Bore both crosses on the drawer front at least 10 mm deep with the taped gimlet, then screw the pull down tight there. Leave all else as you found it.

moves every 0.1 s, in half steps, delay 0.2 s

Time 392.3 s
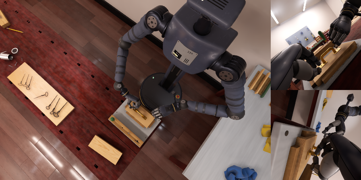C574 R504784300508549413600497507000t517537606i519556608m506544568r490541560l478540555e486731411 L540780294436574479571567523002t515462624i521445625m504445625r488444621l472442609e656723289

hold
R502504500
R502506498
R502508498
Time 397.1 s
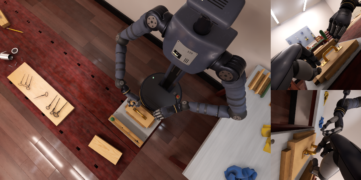C574 R503780302496561421600496493008t517531607i518564608m506543574r490540566l478539560e481727415 L543780291436574479571567523002t515462624i521445625m504445625r488444621l472442609e658721288

R496474480534542492500e510512480 L530500474
R492476466536550486500e542542466 L536500470
R488480452536560480500e551546447 L542498468
R485486436534568476500e549538423 L542500464
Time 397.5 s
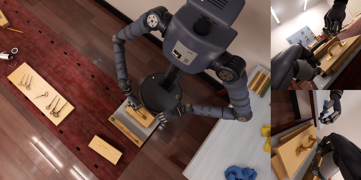C574 R502775299480578441593497463008t517531607i518564608m506543574r490540566l478539560e476723412 L550780286436574479571567523002t515462624i521445625m504445625r488444621l472442609e662717285

R483490420532574470500e551532405 L538500466
R481492414530576468500 L530500472
R479494412526576468500t500499500 L522500482
R479502408518578470500 L512500492
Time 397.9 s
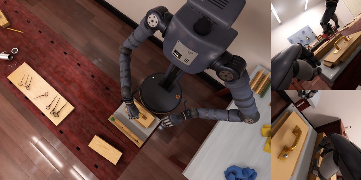C574 R499772286476594475563495422008t517531607i518564608m506543574r490540566l478539560e487732396 L559779279436574479571567523002t515462624i521445625m504445625r488444621l472442609e666710283

R479510406512578472500
R481514410506572476500
R483516420502562480500
R489518444500546486500e523474442
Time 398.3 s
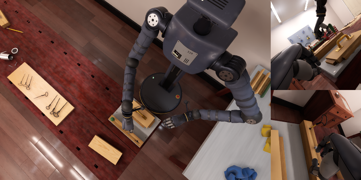C574 R494773267491600498510499400008t517530607i518564608m506543574r490540566l478539560e498732373 L561779277436574479571567523002t515462624i521445625m504445625r488444621l472442609e667708282

R492520466500528492500e502478468
R494522486498512498500e494488486
R498520498498504500500e494496498
R498512502e496498502
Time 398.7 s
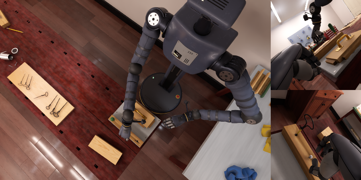C574 R493777256500600501480501402008t517530607i518564608m506543574r490540566l478539560e504727360 L561780277436574479571567523002t515462624i521445625m504445625r488444621l472442609e667708282

Re498500500
hold
hold
R502508500 L500500500
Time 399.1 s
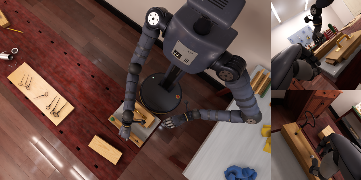C574 R492780256500600500480500402008t517530607i518564608m506543574r490540566l478539560e503726360 L561780277436574479571567523002t515462624i521445625m504445625r488444621l472442609e667708282

R502518500t500501500i500499500e494496498
R502520500e490494498
R498514502t500503500i500497500e490496500
R500506500t500502499i500497499m500500499r500500499l501500499
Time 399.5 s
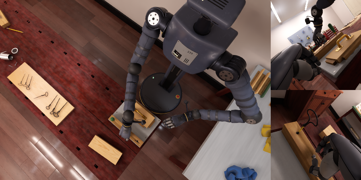C574 R493782256500600500480500402008t517530607i518563608m506543574r490540566l478539560e503726359 L561780277436574479571567523002t515462624i521445625m504445625r488444621l472442609e667708282

Rt500502500m500501500r501500500l501500500
Rt500501499i500498499m500500499r500500499
Rt500501500i500497500m500500501r500500501
Rt500503500i500495500
Rt500504500
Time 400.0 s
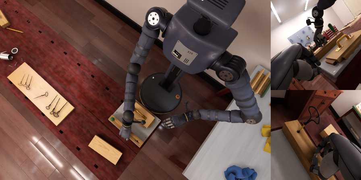C574 R493783256500600500480500402004t517533606i518561608m506543574r490540566l479539559e502725359 L561780277436574479571567523002t515462624i521445625m504445625r488444621l472442609e667708282

Ri500495500
Rt500498500i500499500
Rt501500499i501497498m500500498r500500498l500500499
Rt501502498i501497497m500500497r500500497l500500497
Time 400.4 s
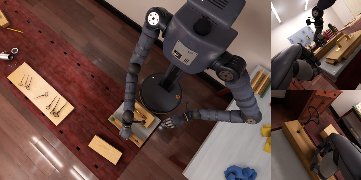C574 R493783256500600500480500402000t517536606i518557608m507543575r490540566l479539560e502725359 L561780277436574479571567523002t515462624i521445625m504445625r488444621l472442609e667708282

Rt501504498i501496498m500500497
Rm500500497r500500497l501500497
R500496500m500500497r500500497
R500492500t500502499i500499500m500500497r500500497l500500498
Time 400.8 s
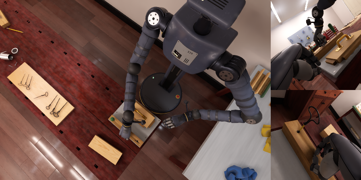C574 R493783256500600500480500402000t518535606i519555607m507543572r490540564l479539557e502725359 L561780277436574479571567523002t515462624i521445625m504445625r488444621l472442609e667708282

R498488500m500500497r500501498l500501498
R498486500m500501498
R500482500l500501500
R500482502t500502500i500498500
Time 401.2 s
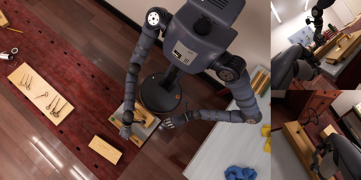C574 R493782256500600500480500402000t518535606i519554607m507543568r490540561l479540555e501725359 L561780277436574479571567523002t515462624i521445625m504445625r488444621l472442609e667708282

R500482500
R500486500
Rt500503499i500498499m500500501
R500498500
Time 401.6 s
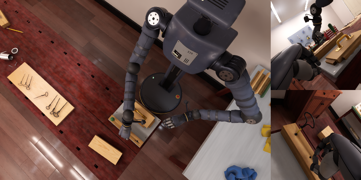C574 R492778256500600500480500402000t518535606i519554608m507544567r490541560l479540555e501725360 L561780277436574479571567523002t515462624i521445625m504445625r488444621l472442609e667708282

hold
hold
R514498510
R528498522
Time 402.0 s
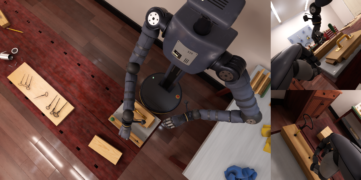C574 R492777256500600500480500402000t517536607i519554608m507544568r490541560l479541555e500725360 L561780277436574479571567523002t515462624i521445625m504445625r488444621l472442609e667708282

R540500534
R550500543
R557500549
R561500551
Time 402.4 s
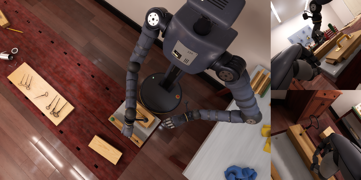C574 R498777260500600500480500402000t517536607i519554608m507544568r490541560l479541555e502729364 L561780277436574479571567523002t515462624i521445625m504445625r488444621l472442609e667708282

R561502555
R559504557t500503498i500497498
R557506557t501504498i501496498m500500499e516524546
R553508555r499501499l500500499
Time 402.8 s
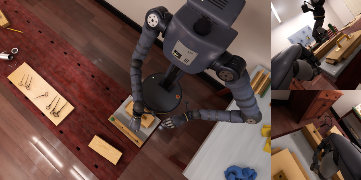C574 R510777271500600500480499402000t517536607i519554608m507544568r490541560l479541555e506736375 L561780277436574479571567523002t515462624i521445625m504445625r488444621l472442609e667708282

R542512542t501505498m500500498r499501498
R528518526t500504498l500500498
R512524512t500503499i500497499l501500500
R504526504m500500501r500500501
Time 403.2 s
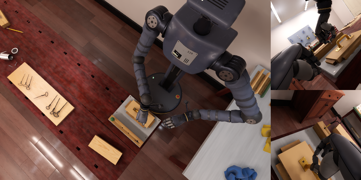C574 R522779282500600499480499402000t518536607i519554608m507544567r490541559l478541554e510741385 L561780277436574479571567523002t515462624i521445625m504445625r488444621l472442609e667708282

R500522502
R500516500m500500502l500500501
R500508500
hold
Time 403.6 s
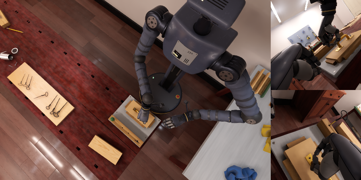C574 R523784284500600500480500402000t517535607i519554608m507544567r490542559l479541554e511742387 L561780277436574479571567523002t515462624i521445625m504445625r488444621l472442609e667708282

hold
R500504500
R502506500
R502508500
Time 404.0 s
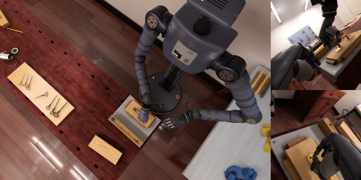C574 R523785284500600500480500402000t517535607i519554608m507544568r490542560l478541554e511742387 L561780277436574479571567523002t515462624i521445625m504445625r488444621l472442609e667708282

R500508500
R500508500
R500506500
R500506500
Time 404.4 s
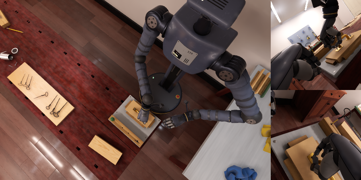C574 R524787284500600500480500402000t517535607i519554608m507544568r490542560l478541554e512742387 L561780277436574479571567523002t515462624i521445625m504445625r488444621l472442609e667708282

R500504500
R500502500
hold
hold
Rt500502499i500499499
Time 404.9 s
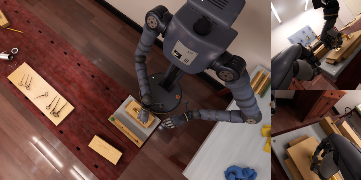C574 R524788284500600500480500402000t517535607i519554608m507544568r490542560l478541554e512742387 L561780277436574479571567523002t515462624i521445625m504445625r488444621l472442609e667708282

Rt500501500i500499500
Rt500498500i500502500
hold
Rt500498500
Rt500501500
Rt500498500i499506500m500500502r500500502l500500501
Rm500499503l501499503
Rt500498500m500499504r500500503l501498503
Rl501499503
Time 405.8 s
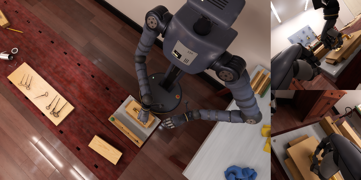C574 R524788284500600500480500402001t517534607i519557608m507544568r490542560l478541555e512742387 L561780277436574479571567523002t515462624i521445625m504445625r488444621l472442609e667708282

Rt500497500i499503500m500500502r500500502l500500502
Rm499500502r500500502l500500502
hold
Rm500501501r500499501
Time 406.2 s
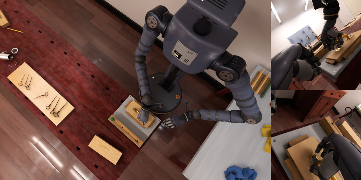C574 R524788284500600500480500402006t517532607i518562608m507543572r490541563l479539558e512742387 L561780277436574479571567523002t515462624i521445625m504445625r488444621l472442609e667708282

R500494500r500499501
R500486500i500500499
R500474500m500500501
R500460502
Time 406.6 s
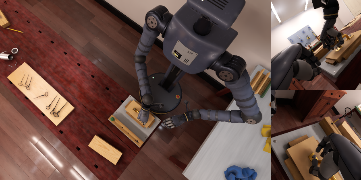C574 R524787284500600500480500402009t517529607i517564608m507544574r490541565l478539560e512742387 L561780277436574479571567523002t515462624i521445625m504445625r488444621l472442609e667708282

R500462502
R500480500
hold
hold
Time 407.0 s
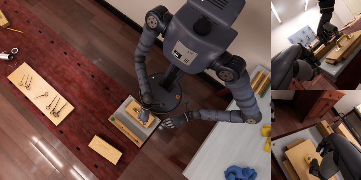C574 R524780284500600500480500402009t517529607i518564608m506543574r490540566l478539560e511741386 L561780277436574479571567523002t515462624i521445625m504445625r488444621l472442609e667708282

hold
R496468502 L488490506502498496500t500501500i500499500m500499500r500499500
R488434508 L478478514502496494500t500502500i500498500m500498500r500498500l500498500
R464416522e450484501 L468468520504494492500m500498500
R440412535e418470511 L462462522504492490500t500502500i500497500m500497500r500497500l500497500
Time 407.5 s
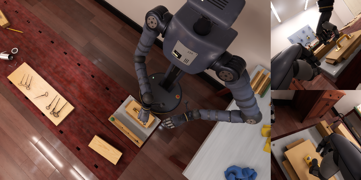C574 R524777284500600500480500402009t517529607i518564608m506543574r490540566l478539560e511741386 L560779277437575479571566524003t515462624i521444625m504445625r488444621l472442609e667708282

R426408543e416468519 L456458526506492488500t500502500i500498500
R422408545500500498500t500499500i500501500 L456458526506492486500t500503500i500497500m500497500r500497500l500498500
R422412539498502492500 L458458524504492486500
R422422527492504484500t500496500i500504500 L460460524504492488500t500503500i500498500m500497500r500497500l500497500
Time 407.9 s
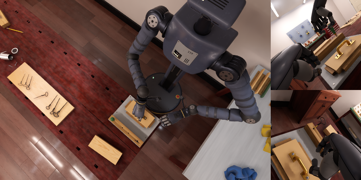C574 R513758290500600499480499402009t517529607i518564608m506543574r490540566l478539560e497736388 L552771282444580479574560530008t515465624i521441625m504442625r488441621l472439609e666709282

R420448507478510466500 L458460526506492488500r500498500l500498500e454516480
R418470487467516446500t500496500i500504500 L458458526506492486500t500502500i500498500m500498500r500498500l500497500
R416486475461520434500t499495500i499505500 L456458526506492486500i500498500
R416494469457522430500 L456462524506492488500t500502500i500497500m500498500r500498500l500498500
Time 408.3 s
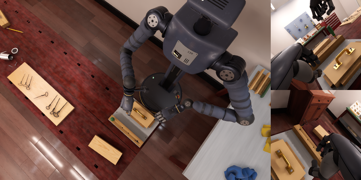C574 R496742296513599491476494403014t517526607i518568608m506544575r490540566l478539560e487732395 L544763287453586479577552537014t515468624i521439625m504438625r488438621l472436609e659713279

R418498467455524428500t499493500i499506500 L460462522504494488500
R422498467453524428500t500497500i500503500e540522486 L466466520504494490500t500502500i500498500m500498500r500498500l500498500
R424500465453524428500t499493503i499507503e544522462 L474472516504494492500
R426500465455524430500t499496501i499504501e543516442 L480480512504496494500
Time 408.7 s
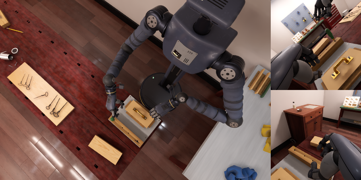C574 R480739288555572458455483412023t516521607i517573608m506544575r490540566l478539560e490735401 L535754292463591480580542543018t515470624i521436625m504437625r488436621l472434609e646718277

R434500465457522434500t499492507i499508507e527504442 L490488506
R442500467461518438500t499495505e506494452
R452502474469516450500t500495507i500505508e504492456
R464500482478512464500i500502504 L500500500
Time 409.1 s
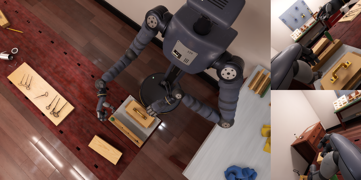C574 R464737280570519431433486427033t515514610i515580611m506544575r490540566l478539560e498737391 L530750295467593481580537547020t514471624i521435625m504435625r488435622l472433609e637721276

R482498490488506480500
R496500498496502492500t500499501
hold
hold
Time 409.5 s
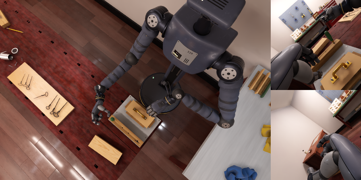C574 R456736275565487425424494435040t515509616i515585618m506544575r490540566l478539560e499736382 L530750295467593481580538547020t514471624i521435625m504435625r488435622l472433609e637721276

R502498500
hold
Rt504502501i500503500m500500501
R500500500t530517502i501513500m499499515r500499507l501500501
Rt551538493i505536495m497529545r499507532l500499513
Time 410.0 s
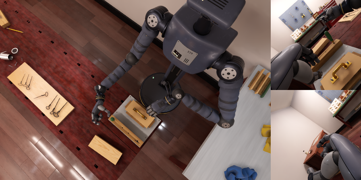C574 R456736275565486425424495436041t515508617i515585618m506544575r490540566l478539560e499736382 L530750295467593481580538547020t514471624i521435625m504435625r488435622l472433609e637721276

Rt551558476i508545487m497582543r494547553l493522540
Rt525568462i509541479m499602513r494592533l481563538
Rt495560462i507523483m501576486r494591502l480578513
Rt483538476m501532482l484560487
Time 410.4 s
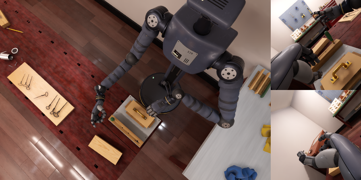C574 R456736275565486425424495435039t566542611i520620614m504572621r489548601l479539577e499736382 L530750295467593481580538547020t514471624i521435625m504435625r488435622l472433609e637721276

Rt487517488i502500500r499516489
Rt495505497i499483512m500492505r500500499l498507494
Rt500497504i497458515m500468513r502481509l502492505
Rt503495505i497449506m501449508r503458510l507472511
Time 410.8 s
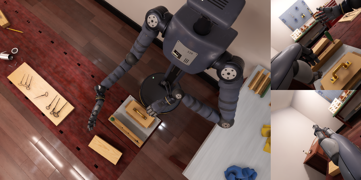C574 R456736275565486425424495435029t562601574i526642598m504648607r483638604l457619589e499736382 L530750295467593481580538547020t514471624i521435625m504435625r488435622l472433609e637721276

Rt503494506i498459495m501451497r503449500l510459505
Rt503497502i499480494m500471493r502462492l508463496
Rt502498502i500492496r501482492l504477493
Ri500497498m500495498
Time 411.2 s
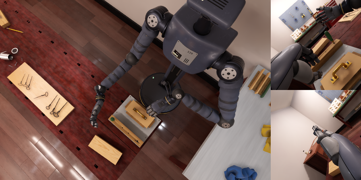C574 R456736275565486425424495435000t563597578i523589609m505597617r486597614l464592599e499736382 L530750295467593481580538547020t514471624i521435625m504435625r488435622l472433609e637721276

Rm500497498l501496498
R500504500l501499499 L500504500
R500514500e502516500 L500514500e496512496
R500528500e502532500 L500530500e496530496
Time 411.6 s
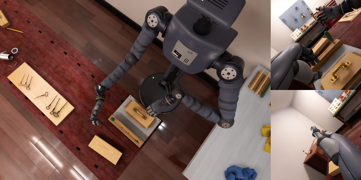C574 R456736275565486425424495435000t565596580i523580605m505584612r487579606l468569592e499736382 L530750295467593481580538547020t514471624i521435625m504435625r488435622l472433609e637721276

R500544500e502542500 L500542500e498542500
R500552498e500542496 L500552500e502546504
R500550500e500542498 L500552500e502546504
R500546500e500542498 L500546500e500544502
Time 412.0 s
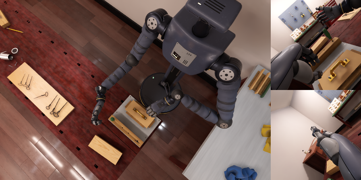C574 R456742275565487425424495435000t565596580i523580605m505584611r487579606l469569591e500742382 L530756295467593481580538547020t514471624i521435625m504435625r488435622l472433609e637727276

R500540500e500542500 L500538500e498542500
R500542500e500542500 L500542500e498542500
R500542500e500542500 L500542500e500542500
R500542500e500542500 L502542500e500542500
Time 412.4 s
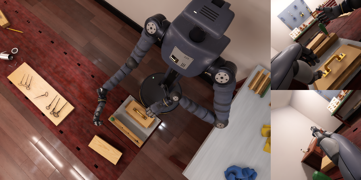C574 R456752275565486425424495435000t565596580i523580605m505584611r487579606l469569591e500751382 L530766295467593481580538547020t514471624i521435625m504435625r488435622l472433609e637736276

R500532500e500544504 L502534500e498540498
R500520500e500536506 L500520500e496532496
hold
hold
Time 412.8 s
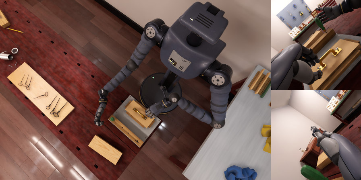C574 R456761275565486425424495435000t565596580i523580605m505584611r487579606l469569591e500760382 L531775295467593481580538547020t514471624i521435625m504435625r488435622l472433609e637745276

hold
hold
hold
R514498492
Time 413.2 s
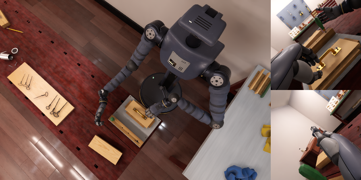C574 R456762275564486425424495436000t565596580i523580605m505584611r487579606l469569591e499762382 L530776295467593481580538547020t514471624i521435625m504435625r488435622l472433609e637747276

R528496484
R542496478
R550494477
R552494479
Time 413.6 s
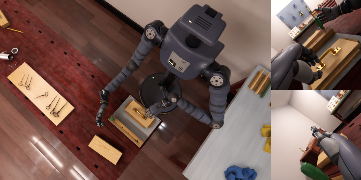C574 R459762274565486425424495435000t565596580i523580605m505584611r487579606l469569591e501763382 L530776295467593481580538547020t514471624i521435625m504435625r488435622l472433609e637747276

R548494482
R538498490
R532498494e512506512
R524498496e502504516
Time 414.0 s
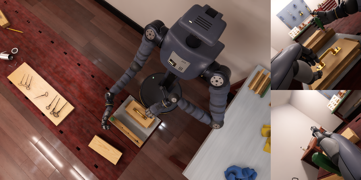C574 R469760269565487425424495435000t565596580i523580605m505584611r487579606l469569591e507765382 L530776295467593481580538547020t514471624i521435625m504435625r488435622l472433609e637747276

R516500498i500489494m500488494r501488494l501491495e498502512
R510498498i500487493m500486492r501486492l501489493e500502506
Ri499488492m500486492r501487492l501490493e500500502
Ri499489491m500488490r500489490l501492492
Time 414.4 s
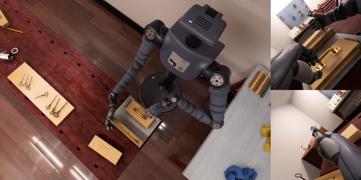C574 R475760268564486425424495436000t565596580i523578604m505581610r487576604l469567590e509766384 L530776295467593481580538547020t514471624i521435625m504435625r488435622l472433609e637747276

Ri500491491m500490490r500490490l501493492
Ri500492490m500491489r500492489l501494491
Ri500494490m500493489r500493489l500495491
Ri500494490m500493489r500494489l500496491
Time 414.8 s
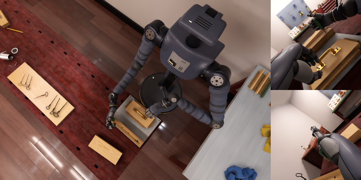C574 R475760268565487425424495435000t565596580i522561592m505563597r488558591l470554579e509766384 L530776295467593481580538547020t514471624i521435625m504435625r488435622l472433609e637747276

Ri500494489m500493488r500494489l500496491
Ri500494489m500493488r500494488l500496491
Ri500501501m500494488r500495488l500501501
R498502502500502500500i500500499m501500500r501500500l501500500
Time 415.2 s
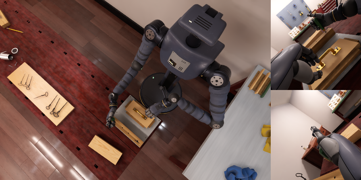C574 R476760268565487425424495435000t565595580i522553579m505554582r488550577l471548568e509766384 L530776295467593481580538547020t514471624i521435625m504435625r488435622l472433609e637747276

Ri500500499m500500499r500500499 L500500502
Rt498501500i500499498r500500499l500500499
Ri500499498r500500498
R500504502i500499497m500500497r500500497l499500499
